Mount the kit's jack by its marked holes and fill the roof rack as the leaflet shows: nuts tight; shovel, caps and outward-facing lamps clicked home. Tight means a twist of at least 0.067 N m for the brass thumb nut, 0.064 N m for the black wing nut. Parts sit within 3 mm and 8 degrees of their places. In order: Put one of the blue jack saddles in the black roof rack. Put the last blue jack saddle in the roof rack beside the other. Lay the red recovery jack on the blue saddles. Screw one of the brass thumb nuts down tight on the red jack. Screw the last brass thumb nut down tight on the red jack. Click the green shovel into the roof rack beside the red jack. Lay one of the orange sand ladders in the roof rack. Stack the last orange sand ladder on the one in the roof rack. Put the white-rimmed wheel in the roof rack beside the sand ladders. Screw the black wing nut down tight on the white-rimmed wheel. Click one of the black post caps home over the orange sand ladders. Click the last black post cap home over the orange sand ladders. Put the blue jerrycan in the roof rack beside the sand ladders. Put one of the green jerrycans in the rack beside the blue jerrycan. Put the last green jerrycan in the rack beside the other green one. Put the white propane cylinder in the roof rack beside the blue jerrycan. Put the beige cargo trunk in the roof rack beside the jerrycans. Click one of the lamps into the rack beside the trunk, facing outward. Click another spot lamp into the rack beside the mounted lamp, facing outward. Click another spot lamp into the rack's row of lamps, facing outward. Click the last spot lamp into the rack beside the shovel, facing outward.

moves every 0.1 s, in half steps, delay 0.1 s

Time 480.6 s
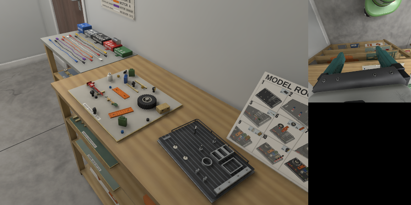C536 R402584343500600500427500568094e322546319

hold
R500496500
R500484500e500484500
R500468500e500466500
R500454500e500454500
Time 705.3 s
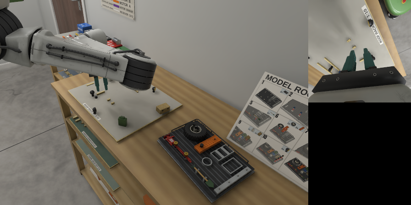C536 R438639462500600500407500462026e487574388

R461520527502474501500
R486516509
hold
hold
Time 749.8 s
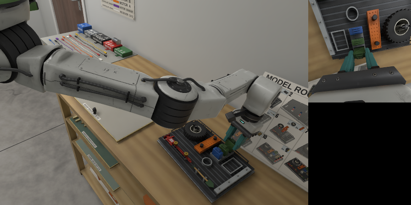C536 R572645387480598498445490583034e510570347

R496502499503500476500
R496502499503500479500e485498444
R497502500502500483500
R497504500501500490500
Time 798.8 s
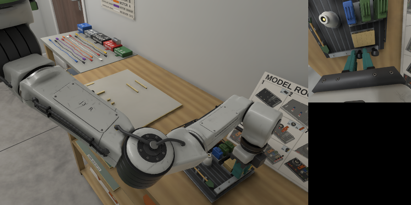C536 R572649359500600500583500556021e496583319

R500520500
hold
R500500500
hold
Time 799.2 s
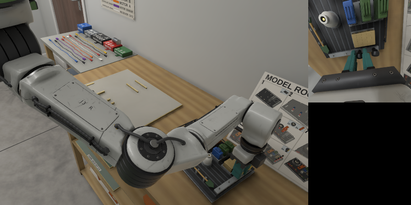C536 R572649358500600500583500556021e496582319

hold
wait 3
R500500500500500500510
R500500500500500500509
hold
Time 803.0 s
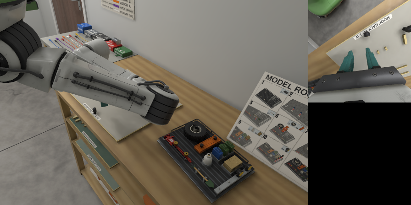C536 R444639436500600500461500592038e503589370

R454522516500486500500e490496550
R485516505e495506512
R496508502
hold
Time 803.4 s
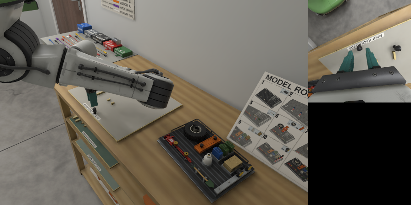C536 R435642439500600500452500588038e501587385

hold
hold
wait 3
R501512498500496500500
R500524497500494500500
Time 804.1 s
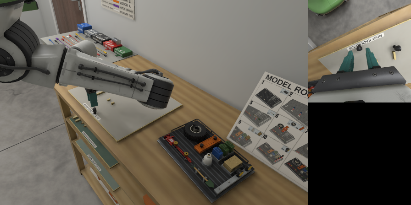C536 R435643439500600500452500588038e501587385

R500532497
R500534500500498500500
R502532501
R500530500
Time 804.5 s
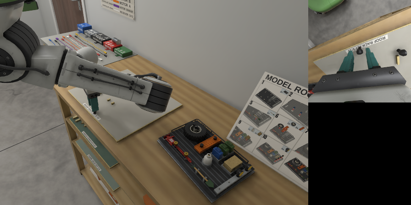C536 R435650439500600500450500586038e500590383

R498524499
R500516500502500501472
R500508500
R500504500500500500500
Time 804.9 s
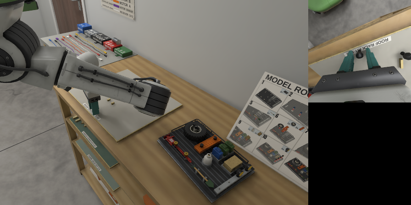C536 R435654439500600500450500587038e499592382

hold
hold
hold
hold
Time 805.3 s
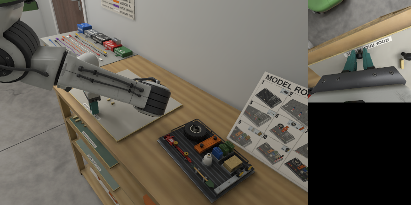C536 R435654439500600500450500587021e499593382

hold
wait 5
R500476500e508484507
R501450498
R505426497500502500500
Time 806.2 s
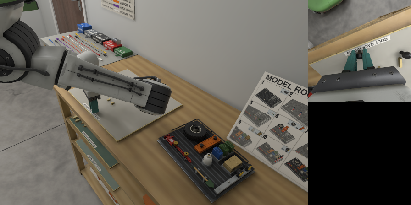C536 R435651439500600500450500587021e499592382

R518418492500510500500
R558434476500532500500e526468446
R598458461499552502500e529474395
R623480448499566502500e521480364
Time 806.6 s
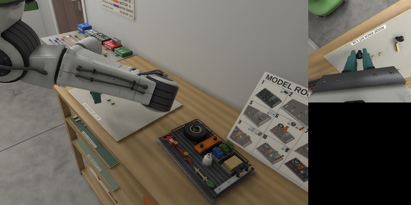C536 R443637436500600501464499593021e503585379

R628492442498570499500
R627496431498572499500
R621496423498570499500
R615496415498570499500e469492363
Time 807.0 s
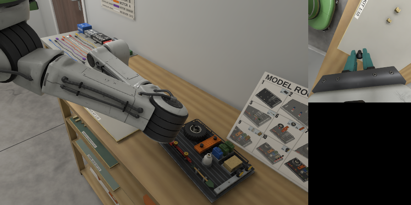C536 R470635423499600500514500599021e506582349

R613498411498570499500e461490375
R610498408500570500500e454490385
R610496408500568500500e453490402
R612494409498560499500e457488419
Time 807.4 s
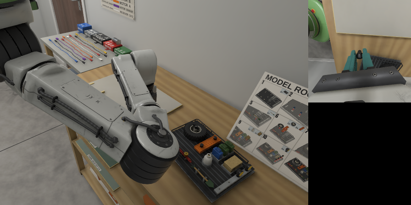C536 R494634405499600500561500579021e498581322

R612496409498550499500e460486433
R612498409498534499500e468480445
R612496409500516497500e474474453
R612496412501506498500e484474467
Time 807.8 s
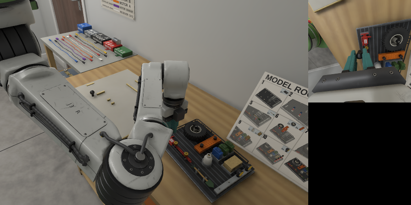C536 R518634386500600500583500556021e490578306

R612496412e492476479
R613496411e499476489
R613496411e507476498
R612500412e515478508
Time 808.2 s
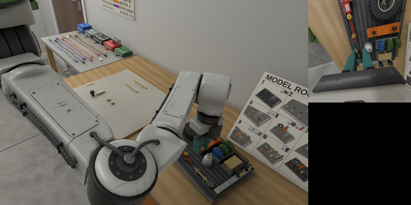C536 R542633368499600501583500555021e488572301

R605508417e518488516
R577534440e518504521
R543558466
R518562489
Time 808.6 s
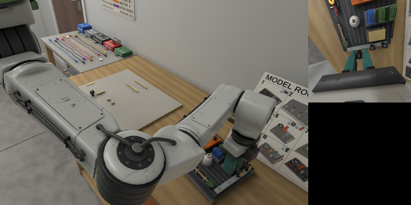C536 R561638353499600501584500555021e491570304

R504548498
R499526502
hold
hold
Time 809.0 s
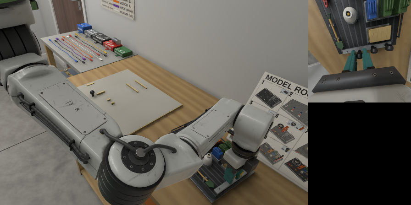C536 R563646352500600501583500555021e491575306

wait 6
R500500500
R500502500
R500504500
R500506500
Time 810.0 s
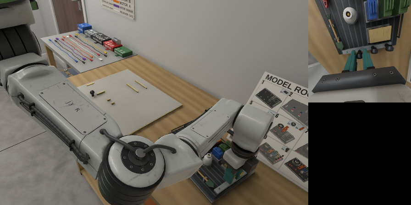C536 R563646352500600501583500555021e491575306

R500506500
R500506500
R500506500
R500508500
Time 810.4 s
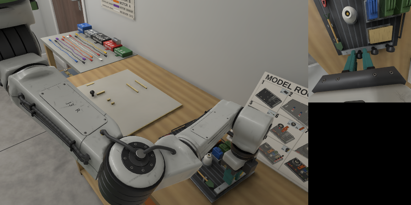C536 R563648352500600501583500555021e491576307

R499510502
R499514502
R500516500
R500514500
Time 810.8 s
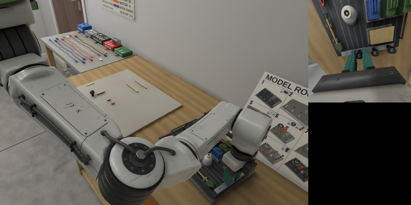C536 R563649352500600500583500555021e491577307

R500516500
R500520500
hold
R500500500
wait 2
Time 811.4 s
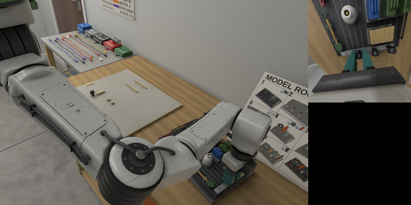C536 R563649352500600500583500555021e491577307

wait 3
R500500500500500500510
R500500500500500500509
hold
hold
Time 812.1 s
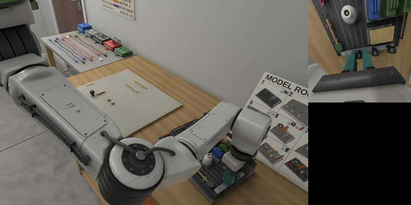C536 R563649352500600500583500555021e490577307

hold
hold
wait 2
R500478500
R497454503500498500508
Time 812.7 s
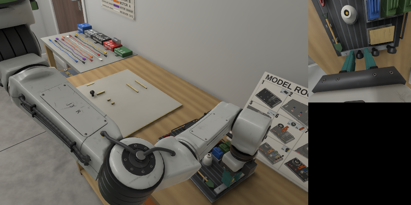C536 R563649352500600500583500555030e490577307

R483434517500488500500
R461432535500474500500e497462479
R432456560500454500500
R410484581499438502500
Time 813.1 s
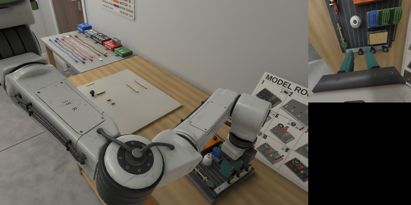C536 R559638356500600501578499563038e490572304

R398502592499432502500e497502497
R396502595500430500500e505500507
R396504595502430501500e511502515
R396504595500430503500e519504524
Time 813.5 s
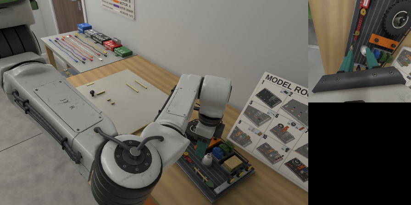C536 R539636373501600500541500591038e489571303

R397504593499430502500e528502535
R397502593500430500500e533502545
R397502593502430501500e536504556
R398502592502432501500e540504567
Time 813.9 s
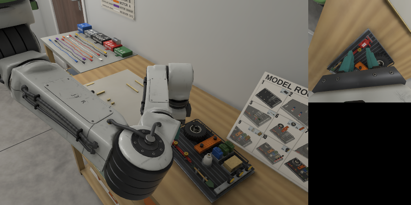C536 R517636393501600500491500600038e495572310

R400502593502432501500e542506579
R397502593500430500500e543508594
R397502593500430500500e542506606
R398502592500432503500e537504615
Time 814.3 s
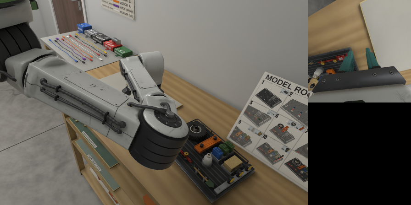C536 R495637412501600500444500583038e503573326

R398502592500432503500e531504626
R397502593500432500500e522504636
R397502593500432500500e511504642
R400502593502432501500e498500645
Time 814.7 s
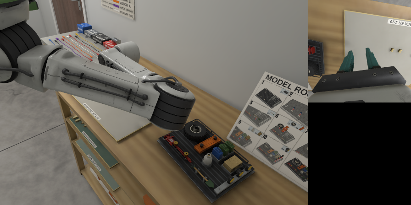C536 R473638431500600500411500545038e509574353

R398502592502430501500
R398500592500430500500
R398500592500432500500
R400502593502432501500e451490638
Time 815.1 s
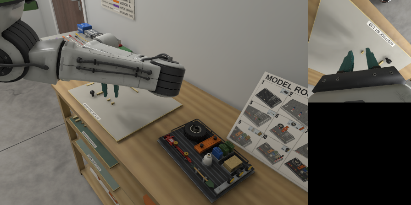C536 R451638450500600499400500495038e506573385

R398506592502432501500e442488630
R404508588502436501500e434492618
R433516561502454501500e448502577
R467520532503476500500e471508536
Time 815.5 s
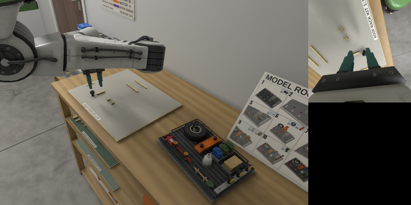C536 R429639469500600499414500449038e493572412

R491516511503492500500e491504511
Re499502502
hold
hold
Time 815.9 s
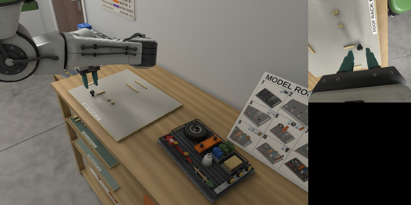C536 R425643473500600500420500439038e489572417

hold
hold
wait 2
R498512499500510500500
R500524497500518500500
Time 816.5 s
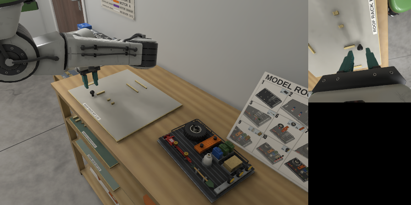C536 R425642473500600500420500440038e490572417

R500532497500514500500
R501534498
R498534499
R500530500
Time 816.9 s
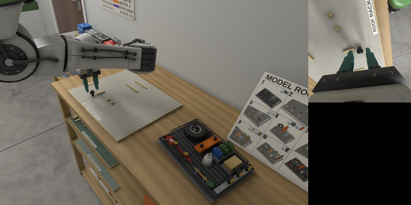C536 R425649472500600500415500447038e489577416

R500522500
R500516500500500500472
R498508499
R500504500
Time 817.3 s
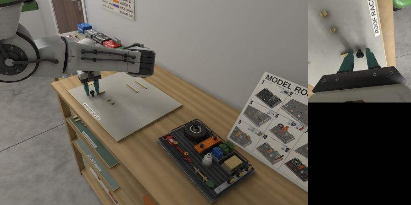C536 R425654472500600500415500447038e488580415

hold
hold
hold
hold
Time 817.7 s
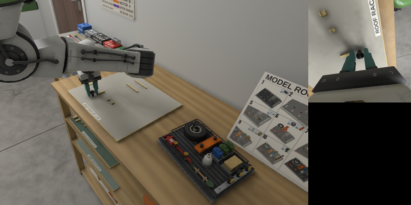C536 R425654472500600500415500447024e487580415

hold
hold
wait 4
R498476499
R500450500e509468505
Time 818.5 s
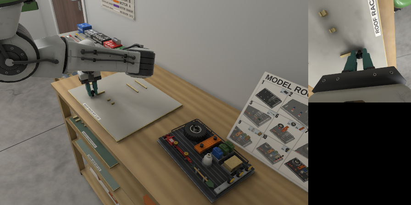C536 R425654472500600500415500447021e488580415

R504428495500502500500e516456503
R512420486500508500500e522456493
R540434458499528502500e541472456
R571456429499550502500e558490413
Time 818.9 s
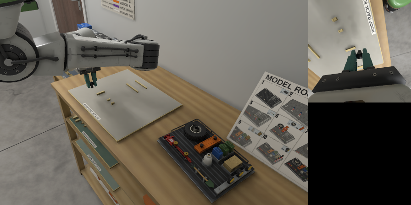C536 R427639470500600501413501451021e491573415

R591478409499564502500e565502381
R597490402498568499500
R598498397498570499500
R598500397498572499500
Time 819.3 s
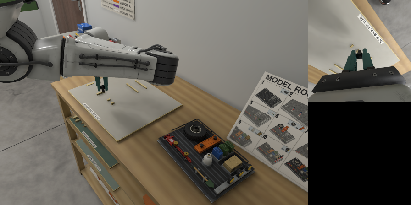C536 R446635452500600501400500494021e504572393

R598500397499572502500e521506343
R597498399499570502500e510496343
R600498399498570499500
R598498400498570499500
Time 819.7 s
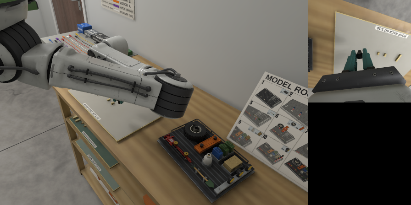C536 R467634431499600501411499545021e509574360

R597498399498568499500
R597498399500568500500e459490362
R598496400500570500500
R598496400498570499500
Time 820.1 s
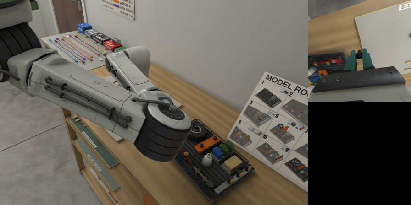C536 R488634410500600501444499583021e504573328

R598496400498570499500
R598498400500570500500e447490418
R598498400500568500500
R598496400498568499500
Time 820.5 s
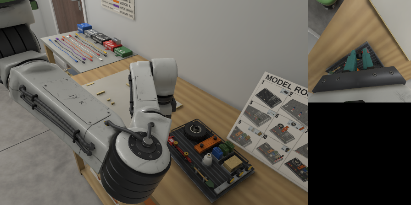C536 R509634389500600501492499600021e493571307

R598496400498570499500
R598496400498570499500e471494466
R598496400500570500500e479492476
R598498400500568500500e486494485
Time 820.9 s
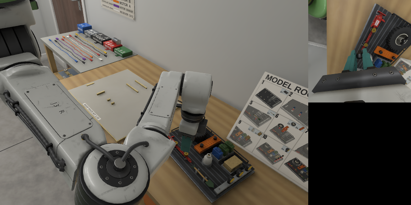C536 R531633369500600500542500591021e485571297

R596502400498568499500e494500495
R592512408498564499500e503502503
R567536433498546499500
R537558464500526497500
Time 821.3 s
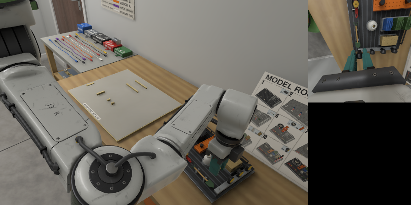C536 R551635349499600500579500561021e483570296

R513560488
R503546500498502499500
R497524503
R499508502
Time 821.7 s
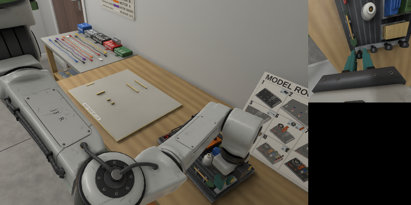C536 R554646346500600500583500555021e483576298

hold
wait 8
R499500502
R499502502
R500504500
